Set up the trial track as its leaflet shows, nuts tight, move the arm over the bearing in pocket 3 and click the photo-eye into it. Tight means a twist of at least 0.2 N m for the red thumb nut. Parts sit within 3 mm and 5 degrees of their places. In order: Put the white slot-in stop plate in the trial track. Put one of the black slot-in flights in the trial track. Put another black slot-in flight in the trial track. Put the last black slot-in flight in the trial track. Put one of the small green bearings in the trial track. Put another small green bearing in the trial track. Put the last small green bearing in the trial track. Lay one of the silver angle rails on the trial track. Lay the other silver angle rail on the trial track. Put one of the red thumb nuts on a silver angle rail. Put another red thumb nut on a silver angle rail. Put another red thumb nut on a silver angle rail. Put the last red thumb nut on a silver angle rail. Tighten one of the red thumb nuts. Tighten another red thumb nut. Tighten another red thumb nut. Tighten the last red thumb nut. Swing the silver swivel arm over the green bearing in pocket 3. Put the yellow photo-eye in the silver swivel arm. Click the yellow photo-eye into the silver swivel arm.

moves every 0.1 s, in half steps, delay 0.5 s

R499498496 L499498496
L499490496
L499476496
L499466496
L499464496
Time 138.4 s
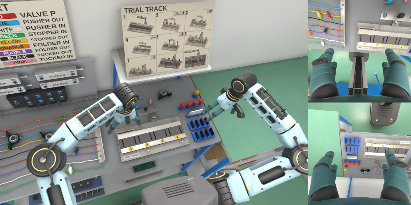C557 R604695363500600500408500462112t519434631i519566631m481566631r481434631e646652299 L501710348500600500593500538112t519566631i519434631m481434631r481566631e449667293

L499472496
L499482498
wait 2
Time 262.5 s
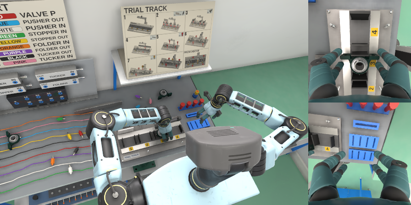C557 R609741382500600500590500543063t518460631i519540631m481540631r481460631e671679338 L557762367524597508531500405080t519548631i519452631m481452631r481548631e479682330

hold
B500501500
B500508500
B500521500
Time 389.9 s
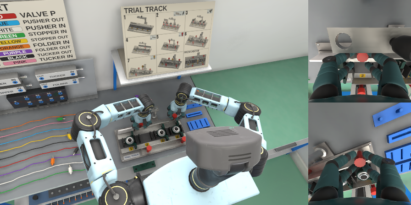C557 R571762392502600494596500528013t519486631i519515631m481514631r481485631e638694362 L523761373501600500595499531024t519523632i519482630m481479631r481521631e468679326

R499498496497340509500 L499500477t499495498e498490501
R499498498495340510500 L495498478t499495499e496490499
R499498498495340510500 L491498480t499495499e490494495
R499498498495348510500 L490498482t500494499
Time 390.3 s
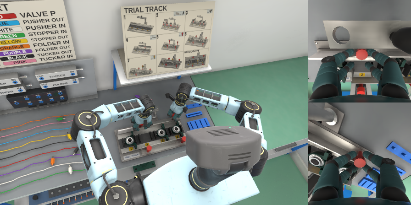C557 R571762392502600494538505592013t519486631i519515631m481514631r481485631e638693363 L525762371500600500595500531027t519523632i519480631m481479631r481521631e468679326

R497498497498388507500 L491500486
R497498497499436504500 L492500490
Lt500494499
hold
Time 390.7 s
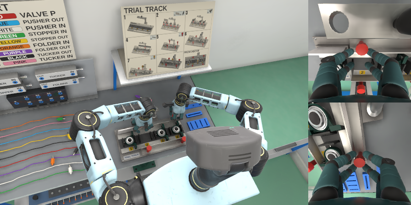C557 R571762392502600494453507588013t519486631i519515631m481514631r481485631e638691363 L525761368500600500595500530027t518523631i519479631m481479631r481521631e467677325

hold
hold
hold
R499500498500502500500t500505500i500496500m500494500r500505500 L519500506
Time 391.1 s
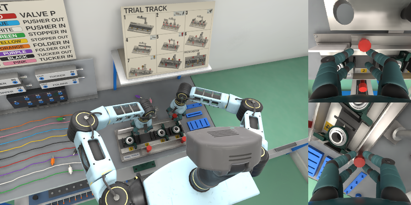C557 R571762391502600494417505555013t519486631i519515631m481514631r481485631e638690364 L524761366501600500595499530026t518521631i519479631m481479631r481521631e466677325

R499500498500504500500 L538500513t501496499
R499500498500508500500t500505500i500496500m500494500r500505500 L537500515t501497500
R499498498499514498500t500505500i500496500m500494500r500501500 L519498513t501501500
R499498496501532497500t500505500i500496500m500494499 L499498509t500503501
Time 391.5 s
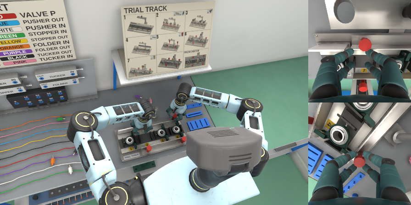C557 R571762391502600494416505555013t519486631i519515631m481514631r481485631e638690364 L524761366501600500595500530025t518520631i519479631m481479631r481521631e466677325

R499498496501554496500t500505500i500496500 L491498509t500504501
R499498496502588493500i500495500m500496499 L487500513
R499500498504618492500t500506497i500493497m500489495r500509496 L488500515i500504499
R499500498503640491500t500516491i500478487m500474485r500525487 L491500516i500505499
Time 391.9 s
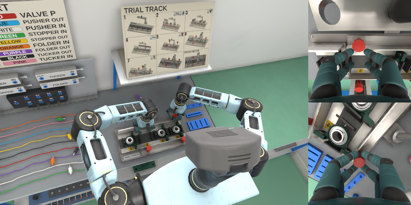C557 R571762392502600493418505558003t519491631i519510631m481508632r481489632e638690364 L529762369500600499595500531024t519517630i519477631m481479631r481521631e471678327

R499498496505650490500t500524483i500466474m500462471r500536474 L495498516i500506499
R499498496503654491500t499526481i500464470m500461467r500537471 L499498515
R497496497505654490500i500464471m500462468 L501498515i500507499
R497496497505656490500t500525483 L505500515i500508499
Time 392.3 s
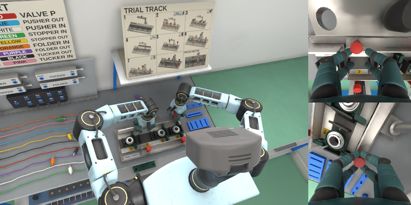C557 R571762392502600493441507580000t519494632i519508631m481508632r481489631e638691363 L527762370500600499595500531028t519521631i519476631m481479631r481521631e470678327

R497496497505656490500t500525483 L504500511i500509499
R497496497503654491500e496506499 L484500501i500510498
R497496497503654489500 L463498489
R497496497503654489500 L465498484i500510497
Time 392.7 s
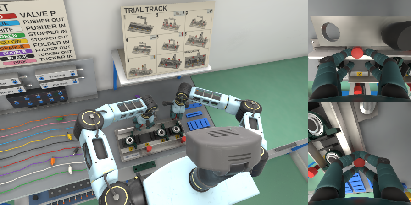C557 R571762392502600493529506596000t519496630i519506630m481504631r481494629e638693363 L527762373500600500595500531029t519521631i519475632m481479631r481521631e471679327

R497496497504654488500 L480498484i500502499
R497496497504654488500 L499500485i500496501
R497496499504654488500 L508500485
R497496499503656489500 L509500482t499497499i500496501
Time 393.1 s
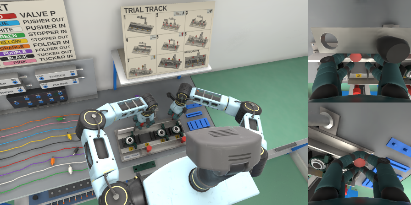C557 R571762391501600493591501541000t519496630i519506630m481504631r481494629e638694362 L525762374500600500595500531023t519521631i519481631m481479631r481521631e471679327

R497496499503656491500 L508500478t499497499
R497496497503656491500 L504500480
R497496497505654490500 L501500478t499496499i500499500
R497496497504654488500 L497500478
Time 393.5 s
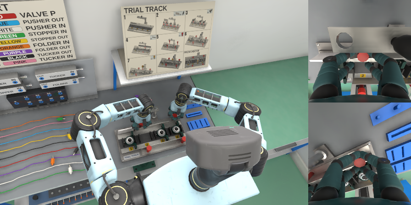C557 R571762391502600494595496468000t519497630i519506630m481504631r481494629e638696361 L523761373501600500595499531025t519523632i519482631m481479631r481521631e469678326

R497496497504654488500 L495500478t499495499
R497496497503654489500r500535473 L493500479
R497496499503654489500 L489498480t500494498
R497496499503654489500
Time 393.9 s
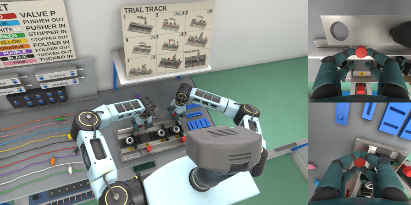C557 R571762391501600493527493404000t519496630i519506630m481504631r481495629e638699360 L525762370500600500595500531027t519523632i519480631m481479631r481521631e468678326

R497496499503654489500
R497496497504654488500 L494498496
R497496497503648491500 Lt501495499
R499496496504608492500
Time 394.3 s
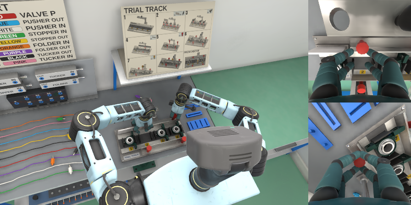C557 R571762391502600494454495411000t519496630i519506630m481504631r481495629e638701359 L525762368500600500595500531027t518522631i519479631m481479631r481521631e467678325

hold
Lt501496499
Rt499523485i500466474m500465472r500532476
Rt499518489i500473482m500471480r500526483
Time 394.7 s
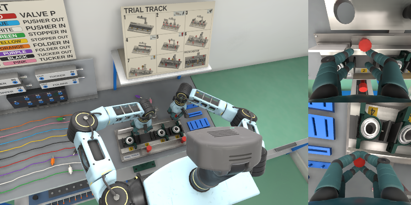C557 R571762392502600494401501486000t519496630i519506630m481504631r481494629e637705357 L524762366500600500595500530026t518521631i519479631m481479631r481521631e466678325

hold
R497496497498498501500t499516491i500476485m500474483r500523486 L508500504
R497496497498494501500t499506496i500488493m500488492r500511494 L531500511
R497496497499466503500t499494500i500503499m500504499r500497500 L539500515
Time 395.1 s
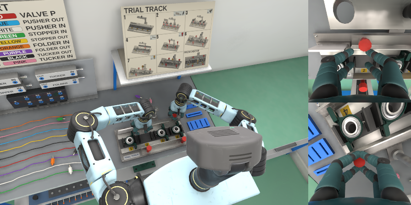C557 R571762392502600494401503512000t519496630i519506630m481504631r481494629e637706357 L524762366501600500595500530025t519521631i519479631m481479631r481521631e466678325

R499496496497420505500t499490501i500509501m500510500r500492501 L525500513t500499500
R499496498496378508500 L507500508t500502501
R501498497497354509500t500493501m500508501r500493501 L494498506t500503501
R501500497497344509500t500496501m500504501r500495502 L489498510t500503501
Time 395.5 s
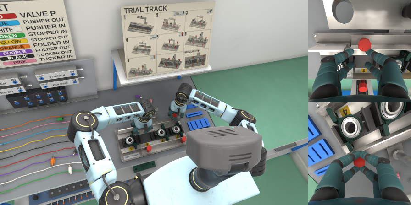C557 R571762392502600494401503512000t519495630i519506630m481504631r481494630e637706357 L525762367500600500595500530023t519518630i519479631m481479631r481521631e467678325

R499500498497340511500t500499500r500498500 L488500515i500503499
R500498500496340512500t500501500r500500501 L491500516
R499498498495340510500r500501500 L493500517i500504499
R499498498497340509500 L497498516i500505499
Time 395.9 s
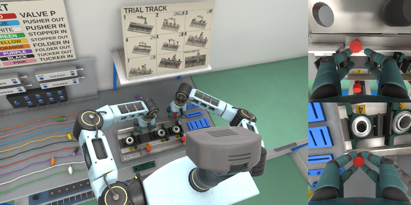C557 R571762391502600494414498449013t519485631i519514631m481514631r481486631e637703358 L528762369500600500595500531026t519519631i519477631m481479631r481521631e471679327

R501498497497340511500 L501498516i500506499
R501498497497340511500 L505498515
R501500497496340512500 L507498515i500507499
R500498500497340511500 L496498508
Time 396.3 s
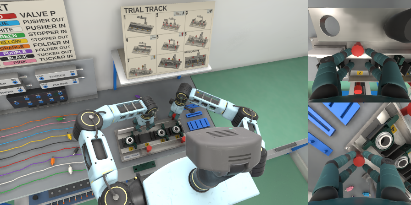C557 R571762391502600493485493401013t519485631i519514631m481515631r481485631e638700359 L527762372500600500595500531028t519520631i519476631m481479631r481521631e471679327

R501500497497340509500 L472498497i500509498
R501498497497340511500 L462498487i500509498
R499498496497340511500 L473500484
R499498498496340512500 L493500485i500498500
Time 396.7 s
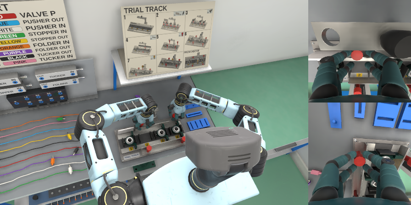C557 R571762391502600493568494427013t519486631i519515631m481515631r481485631e638698361 L527762374500600500595500531029t519521631i519475632m481479631r481521631e472679328

R499498498497340509500 L504500486i500496501
R501498497497340509500 L509500484t499497499i500496501
R499498496497340511500 L508500480
R499498496496340512500 L508500478t499497499
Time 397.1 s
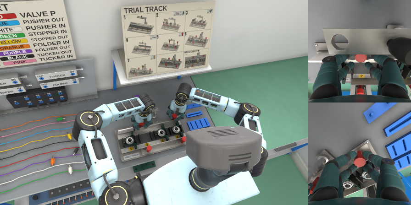C557 R571762391502600494600498495013t519486631i519515631m481515631r481485631e638696362 L523762373501600500595499531022t519522632i519484630m481479631r481521631e469679326

R499498496495340510500 L505500477t499496499i500499500
R499498498495340510500 L501500477
R499498498497340509500 L497500478t499495499
R497498499497340511500 L493500479
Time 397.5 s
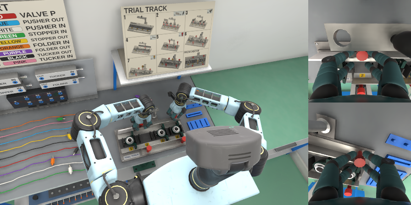C557 R571762392502600494567503574013t519486631i519515631m481515631r481485631e638693362 L524762372500600500595500531027t519523632i519480631m481479631r481521631e469679326

R499498496497340511500 L491498480
R499498496497366509500 L490498482t500495498
R499498496497412505500 Lt500495498
hold
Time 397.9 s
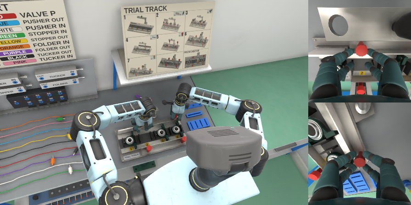C557 R571762392502600493484507599013t519486631i519515631m481515631r481485631e638692363 L525762369500600500595499531027t518523631i519479631m481479631r481521631e468679326

L495500497t501495499
hold
hold
R497498499500502500500t500505500i500495500m500494500r500506500 L509500501t501501500i500495500m500495500r500505501
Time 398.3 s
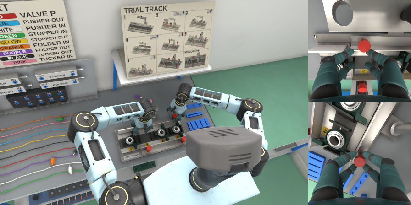C557 R571762391502600494419505558013t519486631i519515631m481515631r481485631e638690363 L524762366501600500595499530026t518521631i519479631m481479631r481521631e466678325

R497498499500504500500 L518500503501496502500t501502500
R497498499500508500500t500505500i500495500m500494500r500506500 L519500506501486502500t501503500r500504500
R499498498500514500500t500505500i500495500m500494500r500501500 L514500510500474500500t500504500r500502500e521498512
R499498498501530497500t500505500i500495500m500499500r500501499e497496503 L508498512500466500500e515498508
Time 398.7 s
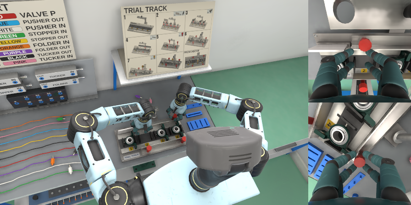C557 R571762391502600494416505555013t519486631i519515631m481515631r481485631e638690364 L524762366501600500595500530025t518521631i519479631m481479631r481521631e466678325

R499500496503554495500t500503500i500497500m500498499r500503499 L504498511500462500500
R499500496502586493500t500510495i500485492m500482491r500519491 L502498512502460499500t500501500
R499500498504614492500t500517489i500474483m500470482r500530482 L502500512502458499500
R499498498504632492500t500520487i500471479m500469479r500531479 L502500512502458499500
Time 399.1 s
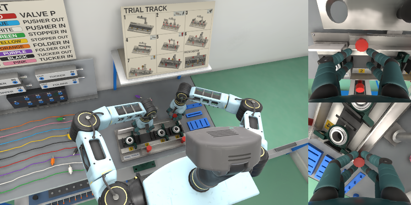C557 R571762392502600493419505558002t519491631i519509631m481510632r481488632e638690364 L527762368500600500593500536033t519524631i519475631m481474631r481525631e469679326

R499496496503640491500t500522486i500468477m500467476r500534476 L501500510500462500500
R499496496503644491500t499524484i500466473m500465472r500536472 L500498506500472500500
R497496497503644491500t499525483i500465471m500464470r500537471 L499498503
R497496497505644490500r500536471
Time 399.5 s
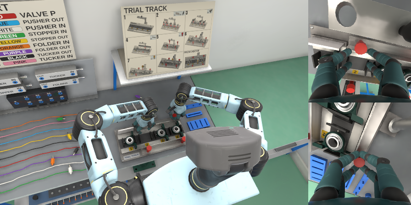C557 R571762392502600493448507585000t519494630i519505630m481506630r481493630e638690364 L527762370500600500583500555035t519526631i519474631m481473631r481526631e470679327

R497496497505644490500
R497496497504644488500
R497496497503646489500
R497496497503646489500
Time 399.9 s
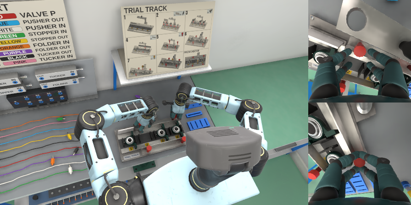C557 R571762392502600493523506597000t519495630i519504630m481505630r481495630e638692363 L528762372500600500572500569035t519526631i519474631m481474631r481526631e471679327

R497496497503646491500
R497496497503644491500
R497496497503644491500
R497496497503644489500
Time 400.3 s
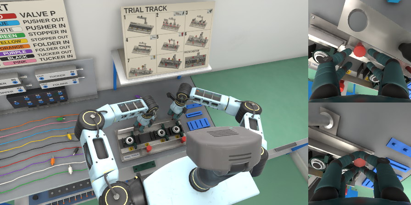C557 R571762391502600493586502551000t519495629i519504630m481505630r481495630e638694362 L528762372500600500572500570035t519526631i519474631m481474631r481526631e471679327

R497496497503638489500
R497496497501600491500
R497496497501558496500
hold
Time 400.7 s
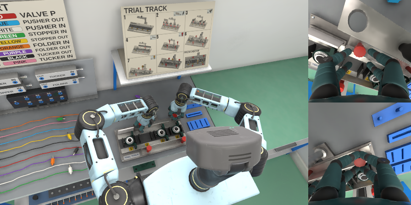C557 R571762392501600494596497474000t519495629i519505630m481505630r481495630e638696361 L528762372500600500572500570035t519526631i519474631m481474631r481526631e471679327

hold
hold
hold
hold
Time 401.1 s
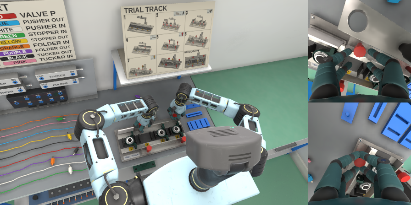C557 R571762392502600493562494422000t519495629i519505630m481505630r481495630e638698361 L528762372500600500572500570035t519526631i519474631m481474631r481526631e471679327

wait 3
Lt500496500i500505500m500505500r500495500
hold
Lt500496500i500505500m500505500r500495500
Lt500496500i500505500m500505500r500495500
Lt500496500i500505500m500505500r500495500
Lt500501500i500501500m500505500r500495500
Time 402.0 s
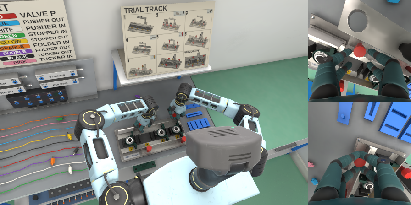C557 R571762392502600493560494421000t519495629i519505630m481505630r481495630e638698361 L528762372500600500572500570035t519526631i519474631m481474631r481525631e471679327

L497500497m500505500r500495500
Lm500505500r500495500
Lm500505500r500495500
Lm500505500r500495500
